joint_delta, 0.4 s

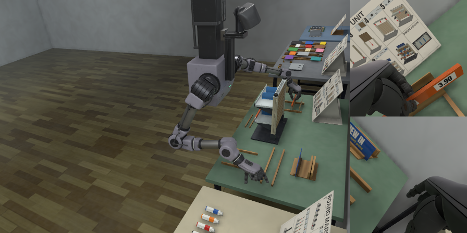R joints -31 9 132 0 -49 -1, 350 -304 85, 26 -11 -96, 96 12 24, 64, tips 15 -7 125, 25 100 126, 5 44 74, -11 41 66, -27 38 59. L joints -8 68 64 96 -42 -38, 374 727 72, -2 0 -100, -100 0 2, 3, tips 15 -37 124, 21 -54 126, 5 -55 125, -12 -42 57, -27 -39 52. Torso joints 432. Base. Camera 594 -1369 1095, -47 73 -49, 87 49 -10

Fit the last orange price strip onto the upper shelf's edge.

Rt500500500i500500500m500500500r500500499l500500500 L498505507505499504497t503481493i499514494m500508496r500499499l500499499 B500500500
